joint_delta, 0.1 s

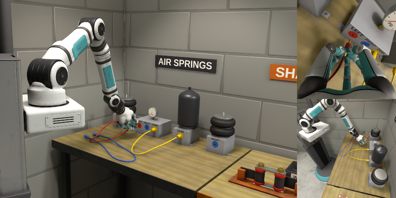R joints -41 55 101 34 -21 88, 602 406 60, 62 27 -74, 18 -96 -21, 10, tips 0 -13 144, 11 -4 144, 6 9 144, -6 14 146, -13 -7 146. Torso joints 823. Base. Camera -171 -1192 591, 47 86 -20, 88 -47 3

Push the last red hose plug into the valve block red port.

R504502492486507508490t500501499i498501498m498497498r502492496l506505497 B500500500
